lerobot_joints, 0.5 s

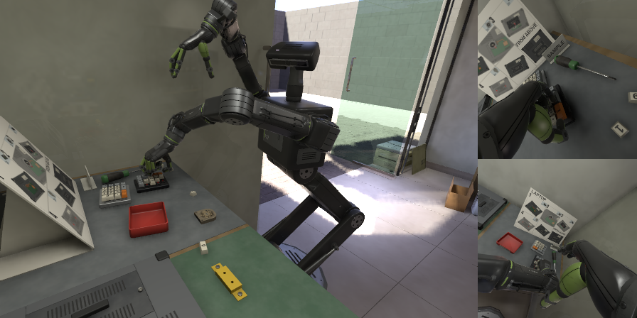R joints 152 6 -104 71 -63 88 -118, 427 33 400, 0 0 -100, 100 0 0, 96, tips 15 -12 123, 21 106 124, 4 106 125, -13 107 122, -28 104 102. L joints 110 1 -117 82 75 -65 93, 556 -47 30, -1 0 -100, -99 -11 1, 23, tips 17 -20 106, 17 -73 108, 7 -43 72, -10 -41 64, -21 -39 58. Torso joints 309. Base. Camera 607 889 456, -35 -86 -37, -93 36 4
{"right_j1.pos": 151.7, "right_j2.pos": 5.7, "right_j3.pos": -104.3, "right_j4.pos": 70.9, "right_j5.pos": -63.0, "right_j6.pos": 87.8, "right_j7.pos": -118.4, "right_grip.pos": 100, "right_thumb_x.pos": 15.0, "right_thumb_y.pos": -12.0, "right_thumb_z.pos": 123.1, "right_index_x.pos": 21.1, "right_index_y.pos": 105.6, "right_index_z.pos": 124.2, "right_middle_x.pos": 4.0, "right_middle_y.pos": 106.3, "right_middle_z.pos": 125.3, "right_ring_x.pos": -12.5, "right_ring_y.pos": 106.7, "right_ring_z.pos": 121.6, "right_little_x.pos": -28.1, "right_little_y.pos": 104.4, "right_little_z.pos": 102.2, "left_j1.pos": 110.1, "left_j2.pos": 1.5, "left_j3.pos": -117.3, "left_j4.pos": 82.0, "left_j5.pos": 75.5, "left_j6.pos": -65.1, "left_j7.pos": 93.2, "left_grip.pos": 24, "left_thumb_x.pos": 16.7, "left_thumb_y.pos": -20.0, "left_thumb_z.pos": 106.4, "left_index_x.pos": 16.9, "left_index_y.pos": -72.6, "left_index_z.pos": 107.8, "left_middle_x.pos": 6.6, "left_middle_y.pos": -43.5, "left_middle_z.pos": 71.8, "left_ring_x.pos": -9.6, "left_ring_y.pos": -40.8, "left_ring_z.pos": 63.5, "left_little_x.pos": -21.4, "left_little_y.pos": -39.0, "left_little_z.pos": 58.0, "t1.pos": 309.3, "forward.pos": 0.0, "left.pos": 0.0, "turn_left.pos": 0.0}

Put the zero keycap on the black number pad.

{"right_j1.pos": 151.7, "right_j2.pos": 5.8, "right_j3.pos": -104.4, "right_j4.pos": 71.3, "right_j5.pos": -63.1, "right_j6.pos": 87.7, "right_j7.pos": -118.2, "right_grip.pos": 100, "right_thumb_x.pos": 14.9, "right_thumb_y.pos": -12.0, "right_thumb_z.pos": 123.1, "right_index_x.pos": 21.1, "right_index_y.pos": 105.6, "right_index_z.pos": 124.3, "right_middle_x.pos": 3.9, "right_middle_y.pos": 106.3, "right_middle_z.pos": 125.3, "right_ring_x.pos": -12.6, "right_ring_y.pos": 106.7, "right_ring_z.pos": 121.6, "right_little_x.pos": -28.2, "right_little_y.pos": 104.3, "right_little_z.pos": 102.2, "left_j1.pos": 115.8, "left_j2.pos": 14.2, "left_j3.pos": -117.5, "left_j4.pos": 94.6, "left_j5.pos": 75.2, "left_j6.pos": -64.2, "left_j7.pos": 90.1, "left_grip.pos": 25, "left_thumb_x.pos": 16.9, "left_thumb_y.pos": -22.4, "left_thumb_z.pos": 106.5, "left_index_x.pos": 17.0, "left_index_y.pos": -71.6, "left_index_z.pos": 107.7, "left_middle_x.pos": 6.6, "left_middle_y.pos": -43.5, "left_middle_z.pos": 73.7, "left_ring_x.pos": -9.6, "left_ring_y.pos": -39.8, "left_ring_z.pos": 66.0, "left_little_x.pos": -21.4, "left_little_y.pos": -39.0, "left_little_z.pos": 58.9, "t1.pos": 310.6, "forward.pos": 0.0, "left.pos": 0.1, "turn_left.pos": 0.0}
